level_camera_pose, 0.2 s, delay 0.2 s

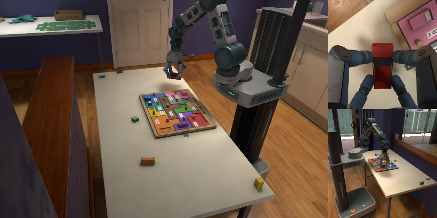R 81 629 1319, 0 100 0, -87 0 -49, 49, tips 0 -33 157, 34 0 157, 0 35 157, -33 0 157. Base. Camera 729, 1 56 83, 100 -3 0
R520657580500600500413500451049t500500500i500500500m500500500r500500500 B500500500

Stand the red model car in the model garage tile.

R529657556500600500402500479034t500508498i484500495m500483494r515500495
